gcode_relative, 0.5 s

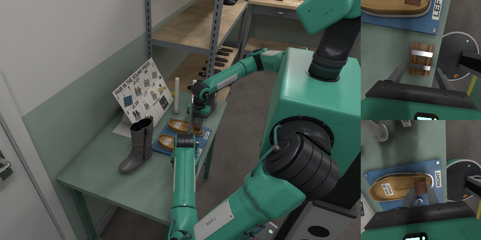R 447 -312 69, -1 0 -100, -100 -2 1, 31. L 402 -11 44, 0 -15 -99, -100 1 0, 80. Base. Camera 198 667 906, 26 -73 -63, -93 -36 4

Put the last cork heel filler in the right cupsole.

T1 G91 G1 X-0.3 Y-0.6 Z-8.8 A0.0 B0.1 C-0.5 S0.2
